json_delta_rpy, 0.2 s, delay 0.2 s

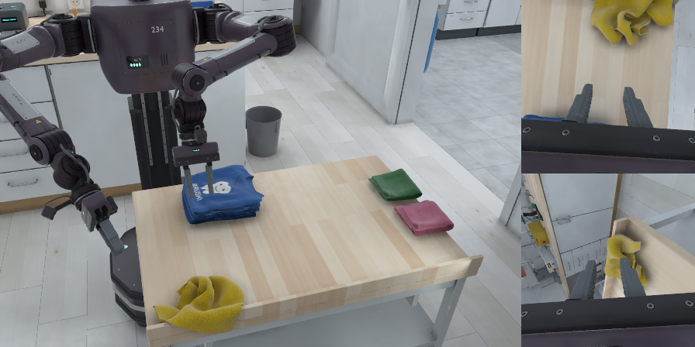R 715 -150 964, 73 37 -57, -55 -18 -82, 30. L 577 66 981, 47 1 -88, 0 -100 0, 40. Base. Camera 1563 -74 1713, -79 24 -56, 28 96 2

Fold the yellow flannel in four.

{"right": {"position": {"x": 3.9, "y": -2.6, "z": -5.1}, "rotation": {"roll": 1.0, "pitch": -5.4, "yaw": 6.1}}, "left": {"position": {"x": 0.0, "y": -0.3, "z": 0.0}}}
